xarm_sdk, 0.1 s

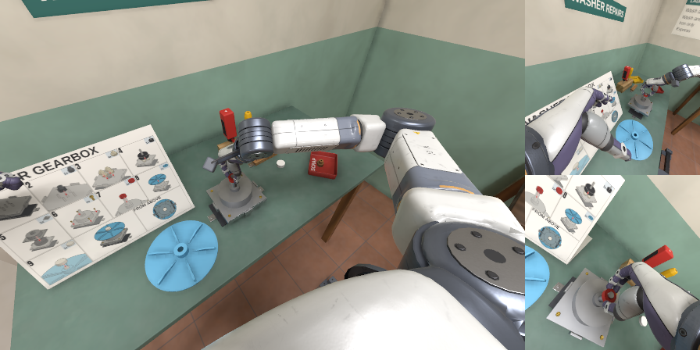R 515 -145 148, 0 0 -100, 98 18 0, 22, tips 15 29 124, 23 65 125, 6 65 125, -11 43 56, -22 42 51. L 479 279 328, -32 -66 -68, -87 49 -7, 96, tips 15 12 123, 21 -104 125, 4 -106 125, -13 -107 122, -28 -104 102. Base. Head -28 48. Camera 119 -37 600, 59 -31 -74, -47 -88 0
right.set_servo_cartesian([514.8, -145.2, 148.3, -179.7, -0.1, 100.4])
right.set_gripper_position(193)
right.move_thumb(15.3, 28.5, 124.4)
right.move_index(23.2, 65.1, 125.2)
right.move_middle(5.7, 65.5, 125.1)
right.move_ring(-10.5, 43.4, 55.7)
right.move_little(-21.8, 41.8, 50.7)
left.set_servo_cartesian([478.8, 278.7, 327.7, -174.1, -47.2, -123.8])
left.set_gripper_position(850)
left.move_thumb(15.1, 12.2, 123.0)
left.move_index(20.9, -104.4, 124.7)
left.move_middle(4.0, -106.2, 125.3)
left.move_ring(-12.6, -106.9, 121.6)
left.move_little(-28.2, -104.4, 102.2)
base.move(0.0, 0.0, 0.0)
head.move(-28.0, 48.1)

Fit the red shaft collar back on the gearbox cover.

right.set_servo_cartesian([514.8, -145.2, 143.3, -179.8, 0.0, 100.4])
right.set_gripper_position(60)
right.move_thumb(14.5, 39.5, 121.4)
right.move_index(23.0, 60.9, 124.1)
right.move_middle(5.7, 59.5, 123.2)
right.move_ring(-10.8, 43.7, 55.4)
right.move_little(-21.2, 41.2, 51.0)
left.move_thumb(15.2, 12.2, 123.3)
left.move_index(21.0, -105.8, 124.2)
base.move(0.0, 0.1, 0.0)
head.move(-27.9, 48.1)
